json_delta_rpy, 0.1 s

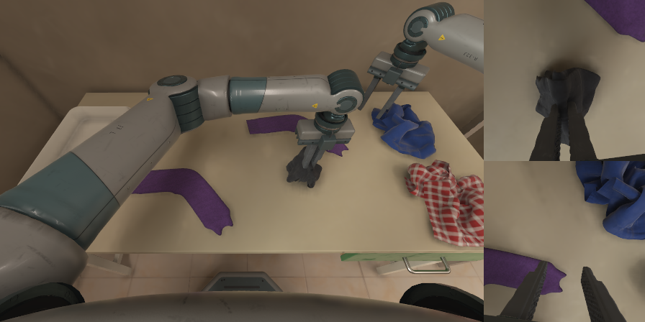R 665 -429 947, 0 0 -100, -67 -75 0, 50. L 491 -206 890, 0 0 -100, 4 -100 0, 11. Base. Head 0 55. Camera 128 -3 1422, 57 0 -82, 0 -100 0

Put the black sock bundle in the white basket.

{"left": {"position": {"x": 2.2, "y": 9.8, "z": 9.7}, "rotation": {"roll": 0.0, "pitch": 0.0, "yaw": 2.1}, "grip": 0.04}}
